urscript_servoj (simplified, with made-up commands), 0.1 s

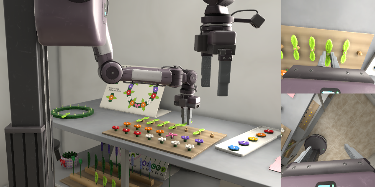R joints -30 120 23 122 -67 16 139, 393 -329 330, 0 0 -100, 0 -100 0, 110. L joints 11 2 12 77 13 -87 23, 495 328 57, 1 0 -100, 74 -67 0, 15. Torso joints 850. Base. Camera 176 -974 434, 8 98 -18, 100 -8 1
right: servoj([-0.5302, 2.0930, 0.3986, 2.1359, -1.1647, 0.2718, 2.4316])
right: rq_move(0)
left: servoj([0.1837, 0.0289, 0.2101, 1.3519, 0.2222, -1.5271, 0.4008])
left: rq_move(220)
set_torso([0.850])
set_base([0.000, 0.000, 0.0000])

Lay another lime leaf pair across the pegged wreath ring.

right: servoj([-0.5295, 2.0927, 0.3986, 2.1367, -1.1650, 0.2716, 2.4321])
left: servoj([0.1426, 0.0337, 0.2421, 1.4261, 0.2126, -1.5653, 0.3737])
left: rq_move(235)
set_base([0.000, 0.000, -0.0002])
